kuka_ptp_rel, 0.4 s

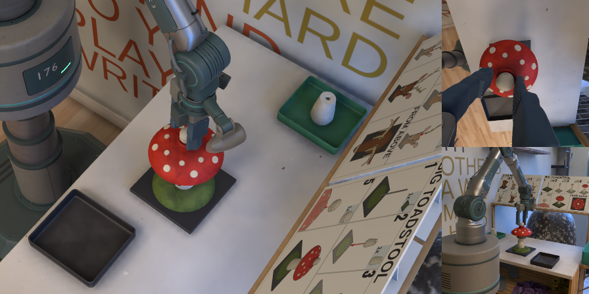R joints 0 34 104 0 42 109, 573 5 213, -1 1 -100, 95 -32 -1, 42. Torso joints 318. Camera 997 -574 1317, -29 46 -84, 77 63 8

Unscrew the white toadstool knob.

PTP_REL {A1 0.82, A2 -1.20, A3 2.37, A4 -0.09, A5 -1.34, A6 46.27}
